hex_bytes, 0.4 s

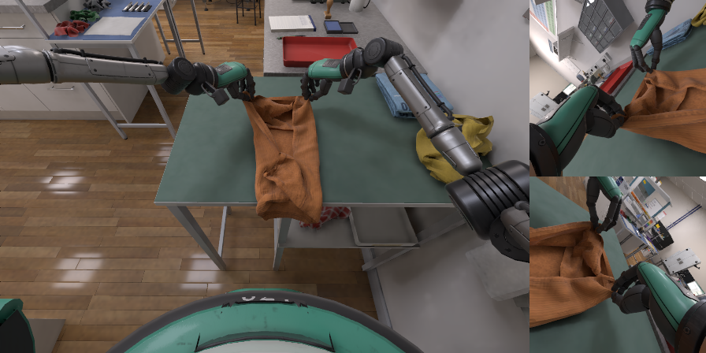R 138 389 551, -8 97 23, -79 -20 58, 0, tips 16 44 122, 21 58 125, 5 60 124, -12 54 122, -28 56 109. L -49 380 542, 29 90 32, -61 43 -66, 0, tips 15 -43 122, 21 -54 125, 4 -53 123, -13 -50 122, -28 -52 109. Base. Head 0 52. Camera 1353, 0 83 56, 100 0 0

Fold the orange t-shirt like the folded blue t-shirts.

8017FD809800800800FFF80080080080080080080080080080080080080080080080080A803800800800FFF800800800800800800800800800800800800800800800800800800800800
